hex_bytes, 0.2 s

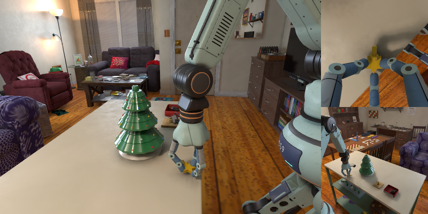R 74 349 458, 0 100 0, 100 0 -10, 25, tips 0 -21 146, 17 10 146, -18 10 147. Base. Camera 1176, -1 34 94, 100 3 0

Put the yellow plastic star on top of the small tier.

8017FF6D3800800800ED0800800800800800800800800800800800800
